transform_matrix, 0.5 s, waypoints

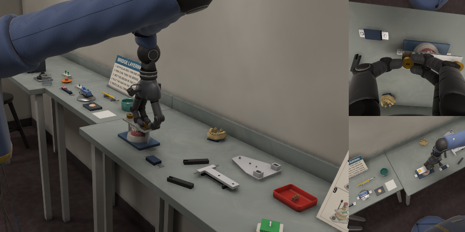R 620 -162 898, 0 -1 -100, -10 99 -1, 16, tips 0 -21 158, 15 17 160, -15 19 160. Camera -23 -1301 1413, 52 78 -34, 84 -54 4
matrix: -0.995 -0.103 0.003 0.620 -0.103 0.995 -0.006 -0.162 -0.002 -0.006 -1.000 0.898; gripper: 0.016; thumb: 0.000 -0.021 0.158; index: 0.015 0.017 0.160; middle: -0.015 0.019 0.160

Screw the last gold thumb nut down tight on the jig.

matrix: -0.660 0.751 0.001 0.618 0.751 0.660 -0.004 -0.160 -0.003 -0.002 -1.000 0.898; gripper: 0.002; thumb: 0.000 -0.015 0.155; index: 0.015 0.013 0.157; middle: -0.015 0.013 0.157
